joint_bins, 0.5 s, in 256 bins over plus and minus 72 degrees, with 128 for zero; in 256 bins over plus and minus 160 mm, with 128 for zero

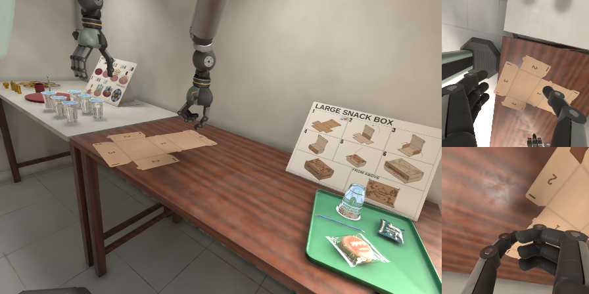R joints 103 23 -125 85 -55 13 39, 607 -149 139, 6 8 -100, -41 91 5, 0, tips 0 0 145, 23 11 108, 0 11 108, -23 11 108. L joints 124 43 -119 125 -72 17 -6, 438 208 271, 0 0 -100, 99 11 0, 96, tips 0 59 146, 23 -55 147, 0 -55 147, -23 -55 147. Torso joints 801. Base. Camera -26 -660 400, 78 49 -38, 57 -81 13

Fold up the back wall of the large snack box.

113 113 122 111 144 124 104 0 128 128 128 128 128 128 128 128 128 128 128 128 128 128 128 128 128 128 234 181 128 125 128 128 130 128 128 130 128 128 130 128 128 128 128 128
